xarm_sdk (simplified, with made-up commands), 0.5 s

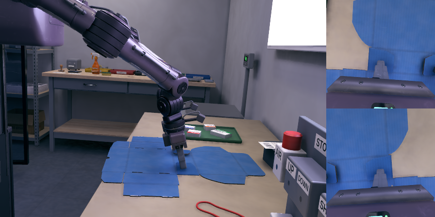R 558 -77 22, 26 0 -97, 1 -100 0, 0. L 559 94 23, 26 1 -97, 1 -100 0, 0. Base. Camera 440 -1073 408, 4 98 -20, 100 -3 6
right.set_servo_cartesian([558.1, -77.1, 22.0, 179.9, -15.2, 0.7])
right.set_gripper_position(0)
left.set_servo_cartesian([559.2, 94.3, 22.6, -179.9, -15.2, 0.7])
left.set_gripper_position(0)
base.move(0.0, 0.0, 0.0)

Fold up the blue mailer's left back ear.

right.set_servo_cartesian([556.6, -87.9, 46.6, 180.0, -14.9, 0.7])
right.set_gripper_position(3)
left.set_servo_cartesian([555.9, 105.7, 47.0, -179.9, -14.9, 0.7])
base.move(0.0, -0.1, 0.0)
